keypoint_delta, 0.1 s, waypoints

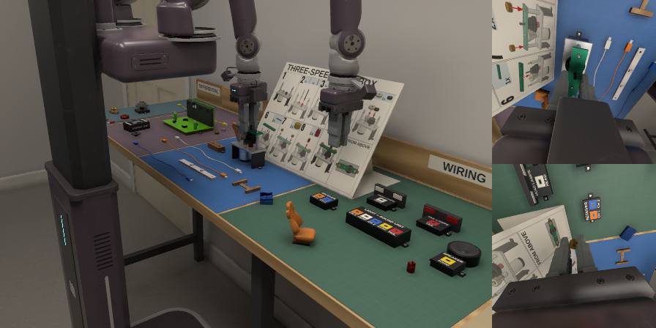R 217 321 992, -1 100 0, -81 -1 -58, 15. L 11 353 1218, 1 100 0, -82 1 -58, 21. Base. Camera 464, 0 36 93, 100 -1 0

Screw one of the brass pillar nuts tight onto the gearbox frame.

R500500500488500492512500509 L499504500507500504495500496 B500500500
